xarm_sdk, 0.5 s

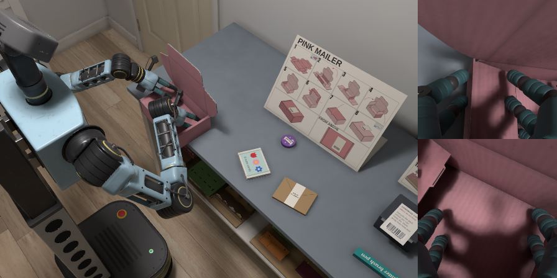R 457 -28 825, 48 23 -85, 44 -90 0, 104, tips 19 -60 131, 19 60 131, -19 60 131, -19 -60 131. L 488 101 867, 61 -26 -75, -3 -95 30, 44, tips 19 30 131, 19 -29 131, -19 -32 131, -19 30 131. Base. Camera -56 -857 1981, 36 48 -80, 76 -65 -4
right.set_servo_cartesian([456.8, -27.8, 825.3, -180.0, -31.9, 26.1])
right.set_gripper_position(789)
right.move_thumb(18.9, -60.0, 130.7)
right.move_index(18.6, 59.9, 131.1)
right.move_middle(-18.6, 60.2, 130.8)
right.move_ring(-18.6, -60.4, 130.9)
left.set_servo_cartesian([488.0, 100.8, 866.8, 158.3, -35.9, 11.1])
left.set_gripper_position(331)
left.move_thumb(18.5, 30.3, 130.8)
left.move_index(18.6, -29.4, 130.6)
left.move_middle(-18.6, -32.0, 130.9)
left.move_ring(-18.6, 30.3, 130.8)
base.move(0.0, 0.0, 0.0)

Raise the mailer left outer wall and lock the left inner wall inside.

right.set_servo_cartesian([458.0, -27.9, 819.6, -180.0, -32.0, 26.2])
right.set_gripper_position(794)
right.move_thumb(18.8, -60.2, 130.7)
right.move_index(18.6, 59.8, 131.7)
right.move_middle(-18.6, 50.6, 133.3)
right.move_ring(-18.6, -48.3, 133.8)
left.set_servo_cartesian([492.9, 106.7, 840.2, 176.1, -39.7, 0.6])
left.set_gripper_position(39)
left.move_thumb(18.5, 18.8, 128.1)
left.move_index(18.6, -10.9, 126.3)
left.move_middle(-18.6, -11.4, 125.8)
left.move_ring(-18.6, 9.9, 125.8)
base.move(0.0, -0.1, 0.0)
